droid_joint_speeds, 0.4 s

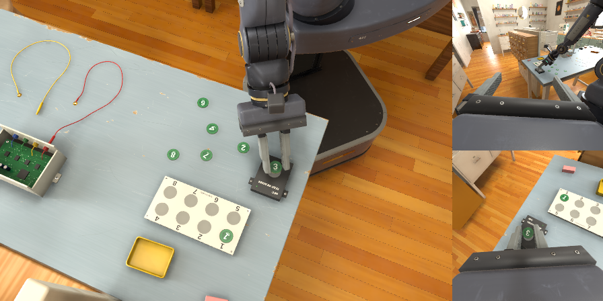R joints 37 12 -3 131 149 14 -1, 405 -413 56, 65 -14 -74, -21 -98 0, 24. L joints -15 -5 -19 142 83 55 34, 327 49 266, 37 -91 -16, -92 -36 -13, 110. Torso joints 472. Camera 625 -583 715, -39 13 -91, 38 93 -3

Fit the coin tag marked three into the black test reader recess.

[-0.04, 0.18, -0.11, 0.02, 0.09, 0.21, -0.13, 0.80, 0.00, 0.00, 0.00, 0.00, 0.00, 0.00, 0.00, 0.00, 0.000]
